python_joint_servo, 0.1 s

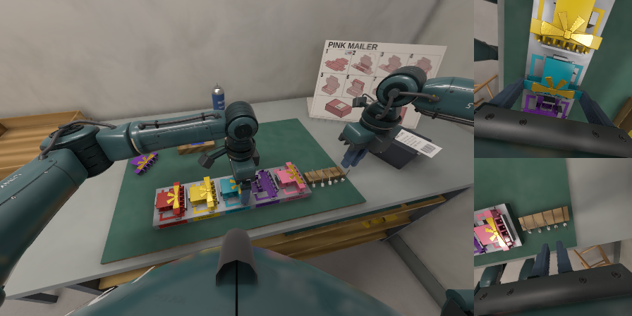R joints 104 63 -106 107 -85 85 30, 438 -308 956, 0 0 -100, 23 -97 0, 14. L joints 76 14 -82 98 76 -96 5, 410 -8 900, 1 0 -100, 97 23 1, 100. Torso joints 380. Base. Head 0 46. Camera 110 0 1310, 70 0 -72, 0 -100 0
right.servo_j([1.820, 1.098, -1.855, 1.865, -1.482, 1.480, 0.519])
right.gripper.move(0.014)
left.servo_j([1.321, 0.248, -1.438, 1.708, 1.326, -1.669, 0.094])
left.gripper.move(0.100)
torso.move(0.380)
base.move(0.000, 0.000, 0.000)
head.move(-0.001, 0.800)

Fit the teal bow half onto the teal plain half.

right.servo_j([1.819, 1.098, -1.855, 1.863, -1.482, 1.480, 0.518])
left.servo_j([1.312, 0.253, -1.441, 1.713, 1.315, -1.653, 0.091])
left.gripper.move(0.093)
head.move(0.000, 0.800)
